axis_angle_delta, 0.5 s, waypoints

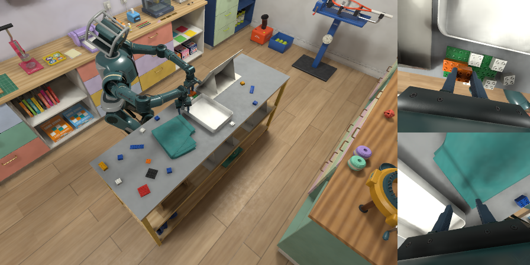R 476 -297 906, 0 1 -100, -99 -14 -1, 54. L 557 -37 864, 0 -1 -100, -78 -63 0, 30. Base. Camera 427 -1406 2114, 9 60 -80, 99 -14 1

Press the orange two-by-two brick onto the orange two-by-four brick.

right position: -0.1 0.0 0.1; rotation: -0.25 0.28 -0.92 0.1
left position: 0.5 0.7 -1.0; gripper: 2.2
base: 0.0 0.0 0.0
